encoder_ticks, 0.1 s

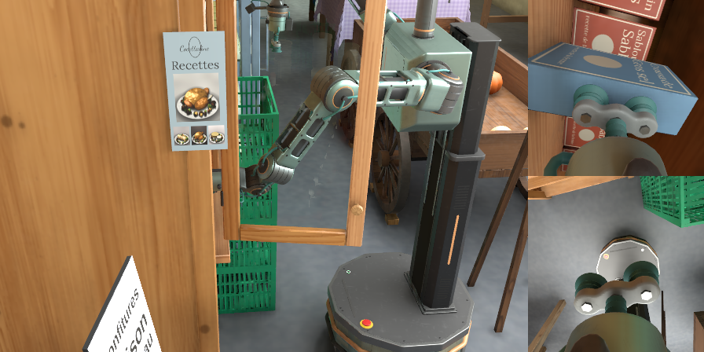R joints 145 11 61 91 69 -51 166, 500 -71 1234, 5 6 -100, 4 -100 -6, 40. L joints 107 20 1 78 -34 55 -127, 783 356 1006, 100 1 0, 0 -3 100, 0. Torso joints 701. Camera 716 1783 1827, -9 -87 -49, -100 9 1
3698,2173,2744,3082,2830,1466,3931,40,3262,2275,2061,2934,1666,2676,599,0,701

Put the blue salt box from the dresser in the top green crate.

3698,2172,2744,3081,2830,1466,3931,40,3256,2275,2073,2915,1686,2661,610,0,701
